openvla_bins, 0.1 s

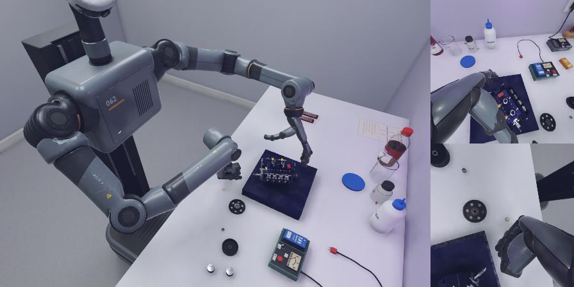R 91 125 972, 77 33 54, -62 57 54, 0, tips 24 44 81, 23 47 124, 6 44 75, -13 40 67. L 244 33 893, -55 76 34, -83 -55 -10, 96, tips 17 37 106, 32 -130 106, 6 -131 108, -20 -131 104. Camera 832, 0 -71 -71

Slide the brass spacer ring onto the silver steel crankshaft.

128 131 130 128 129 132 0 128 128 128 128 128 128 128 128 128 128 128 128 127 136 133 128 128 128 255 128 128 128 128 128 128 128 128 128 128 128 128
